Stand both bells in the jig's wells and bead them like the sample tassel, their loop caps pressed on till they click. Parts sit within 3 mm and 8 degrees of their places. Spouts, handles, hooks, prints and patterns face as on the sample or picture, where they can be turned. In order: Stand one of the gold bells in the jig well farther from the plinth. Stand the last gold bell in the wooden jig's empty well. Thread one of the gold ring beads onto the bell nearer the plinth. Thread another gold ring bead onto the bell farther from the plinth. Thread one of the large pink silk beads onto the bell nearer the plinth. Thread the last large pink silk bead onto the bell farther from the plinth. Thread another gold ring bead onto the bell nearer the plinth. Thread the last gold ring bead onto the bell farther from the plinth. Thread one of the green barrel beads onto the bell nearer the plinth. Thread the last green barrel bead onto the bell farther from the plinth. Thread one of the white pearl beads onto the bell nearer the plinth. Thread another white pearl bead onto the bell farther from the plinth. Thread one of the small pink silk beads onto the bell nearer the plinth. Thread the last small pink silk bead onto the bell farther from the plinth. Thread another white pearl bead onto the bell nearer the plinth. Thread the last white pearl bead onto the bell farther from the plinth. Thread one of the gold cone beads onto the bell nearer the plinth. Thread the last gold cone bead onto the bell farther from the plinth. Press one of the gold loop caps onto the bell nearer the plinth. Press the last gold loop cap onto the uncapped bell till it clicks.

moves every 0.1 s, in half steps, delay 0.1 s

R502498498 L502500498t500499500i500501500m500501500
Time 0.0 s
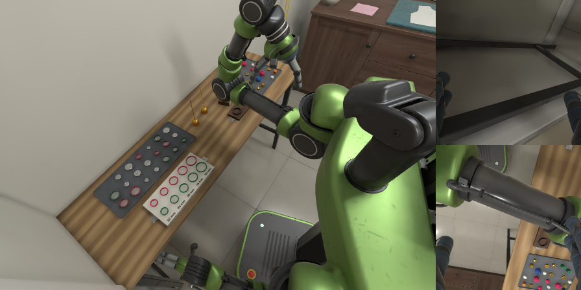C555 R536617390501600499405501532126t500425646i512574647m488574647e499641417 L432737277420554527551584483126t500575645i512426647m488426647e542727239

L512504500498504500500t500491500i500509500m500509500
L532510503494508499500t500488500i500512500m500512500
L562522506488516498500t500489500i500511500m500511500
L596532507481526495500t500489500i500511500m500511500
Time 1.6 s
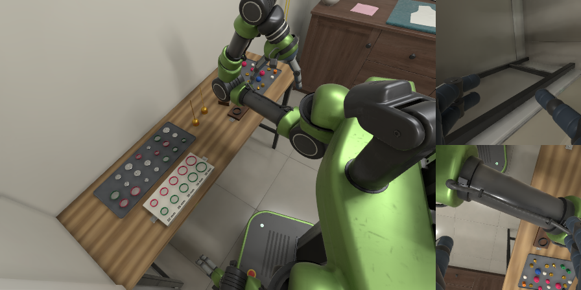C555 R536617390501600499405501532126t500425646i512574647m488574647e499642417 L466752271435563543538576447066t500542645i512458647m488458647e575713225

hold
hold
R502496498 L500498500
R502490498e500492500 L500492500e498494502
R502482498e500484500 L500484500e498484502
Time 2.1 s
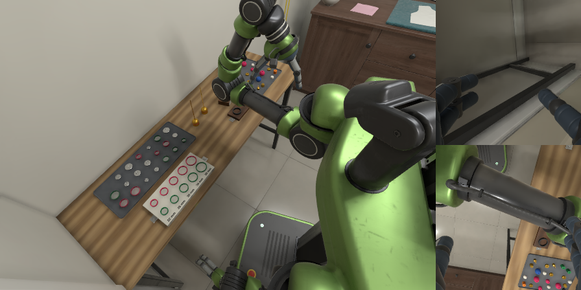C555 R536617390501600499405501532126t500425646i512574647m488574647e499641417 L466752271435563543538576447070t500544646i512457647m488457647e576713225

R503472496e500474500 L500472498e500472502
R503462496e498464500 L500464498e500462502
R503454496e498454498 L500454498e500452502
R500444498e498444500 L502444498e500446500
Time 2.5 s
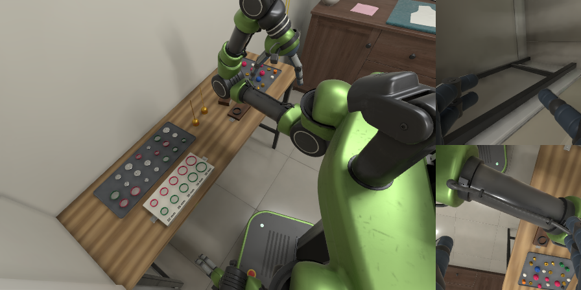C555 R536613390501600499405501532126t500425646i512574647m488574647e499638417 L466748271435563543538576447070t500544646i512457647m488457647e576710226

R500434498e498436500 L502434498e498444500
R500430498e498432500 L502430498e498444502
R502430498e500432500 L500432498e498444502
R502436498e500438500 L500436500e498444502
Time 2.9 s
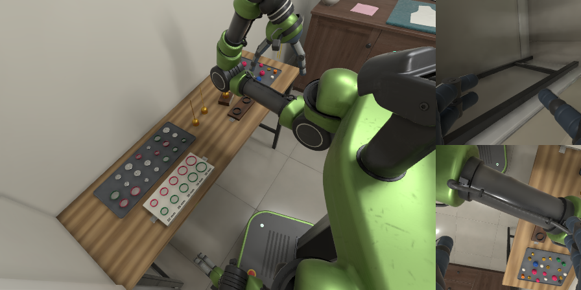C555 R536603390501600499405501532126t500425646i512574647m488574647e499629417 L466738271435563543538576447070t500544646i512457647m488457647e576702225

R502440498e500440500 L500440500e498442502
R502442498e500442500 L500440500e500442500
R503440496e500442500 L500440498e500442500
R503442496e500442500 L500442498e500442500
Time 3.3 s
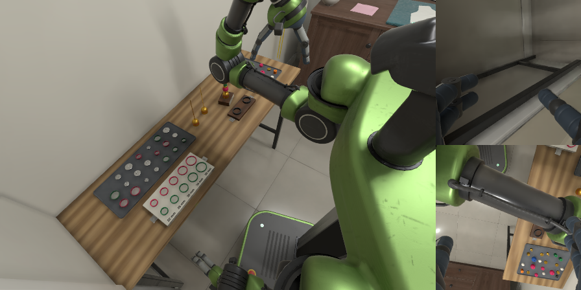C555 R536594390501600499405501532126t500425646i512574647m488574647e499619417 L466729271435563543538576447070t500544646i512457647m488457647e575693226

R503442496e500444500 L502444498e500442500
R502442498e500442500 L502442498e500442500
R500442498e500444500 L502442498e500442500
R500442498e500444500 L500442498e500442502
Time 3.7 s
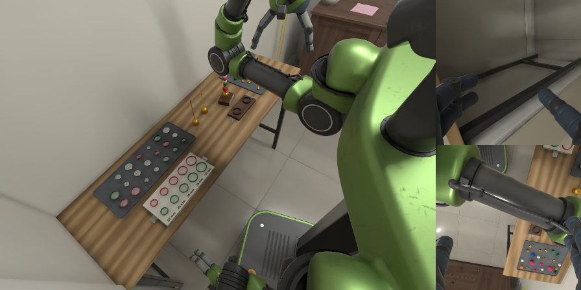C555 R536585390501600499405501532126t500425646i512574647m488574647e499610418 L466720271435563543538576447070t500544646i512457647m488457647e575684226

R500440498e498442500 L500440498e500442502
R503440496e500442500 L500440498e500442502
R503442496e500442500 L500442498e500442500
R503442496e500444500 L502444498e500442500
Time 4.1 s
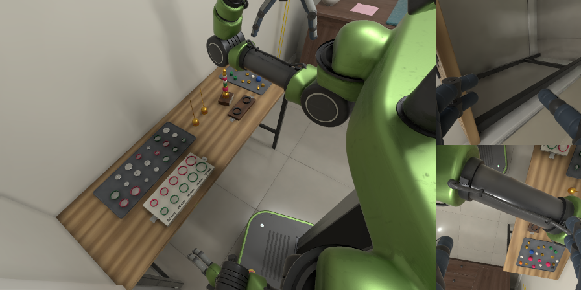C555 R536576390501600499405501532126t500425646i512574647m488574647e499601417 L466711271435563543538576447070t500544646i512457647m488457647e576675226

R502444498e500446500 L502444500e500442500
R502440498e500442500 L502442500e498442500
R502442498e500444500 L500442500e498442500
R502440498e500440500 L500440498e500442502
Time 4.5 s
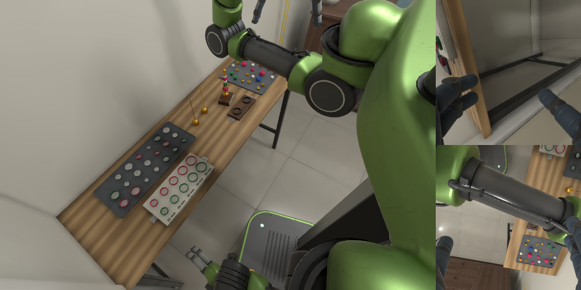C555 R536567390501600499405501532126t500425646i512574647m488574647e499593417 L466702271435563543538576447070t500544646i512457647m488457647e576666226

R503440496e500440500 L500440498e500442502
R503438496e498440500 L502438498e500442502
R503442496e498444500 L502442498e500442500
R500444498e498444500 L502444498e500442500
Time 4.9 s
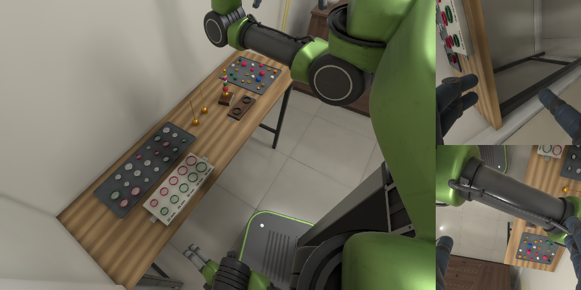C555 R536558390501600499405501532126t500425646i512574647m488574647e499583418 L466693271435563543538576447070t500544646i512457647m488457647e575657226

R500442498e500444500 L500442498e500442500
R502440498e500442500 L500442498e500442502
R503440496e500442500 L500440498e500442502
R503440496e500442500 L502442498e500442500
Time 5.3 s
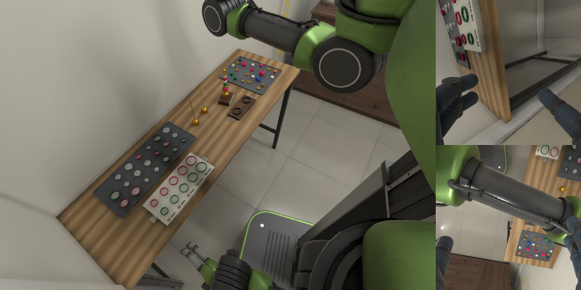C555 R536549390501600499405501532126t500425646i512574647m488574647e499575417 L466684271435563543538576447070t500544646i512457647m488457647e575648226

R503440496e500442500 L502440498e500442500
R503440496e500442500 L502442498e500442500
R502444498e500446500 L500444498e500442500
R502452498e500454498 L500452498e500442500
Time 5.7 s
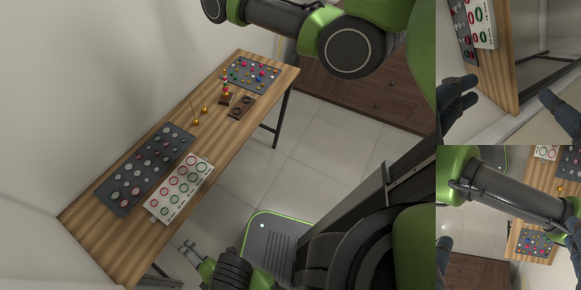C555 R536540390501600499405501532126t500425646i512574647m488574647e499566417 L466675271435563543538576447070t500544646i512457647m488457647e576639226

R502462498e500464498 L500460498e500448500
R503472496 L502472498e500462500
R503482496 L502482498e500478500
hold
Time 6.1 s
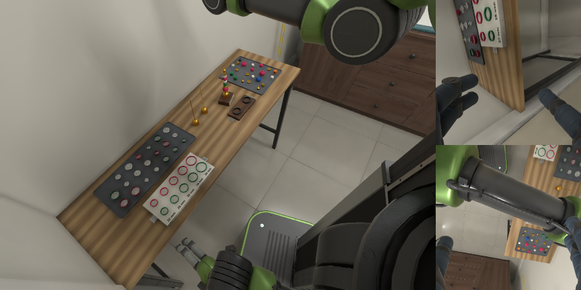C555 R536535390501600499405501532126t500425646i512574647m488574647e499559417 L466670271435563543538576447070t500544646i512457647m488457647e576631226

hold
hold
hold
R497498495491500494500 L498496510498512502500
R491502492478500488500 L494494523495526505500
